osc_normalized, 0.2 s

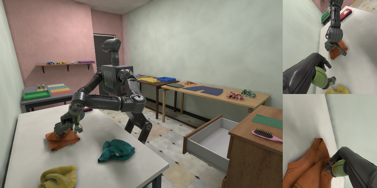R 516 53 834, 3 -62 -78, 100 5 0, 0, tips 18 39 125, 16 53 126, 6 45 63, -10 43 56, -22 42 51. L 472 308 977, 10 0 -100, -24 97 -2, 18, tips 14 -24 124, 15 -69 125, 6 -43 75, -10 -41 66, -21 -39 60. Base. Camera 590 1087 1370, -59 -76 -27, -79 62 -2

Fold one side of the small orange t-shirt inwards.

[-0.002, 0.055, -0.011, 0.000, 0.000, 0.000, 1.00, 0.000, 0.000, 0.000, 0.000, 0.000, 0.000, 0.000, 0.000, 0.000, 0.000, 0.000, 0.000, 0.000, 0.000, 0.000, 0.000, 0.000, 0.000, 0.000, 0.000, 0.000, 0.62, 0.000, 0.000, 0.000, 0.000, 0.000, 0.000, 0.000, 0.000, 0.000, 0.000, 0.000, 0.000, 0.000, 0.000, 0.000, 0.000, 0.000, 0.000]
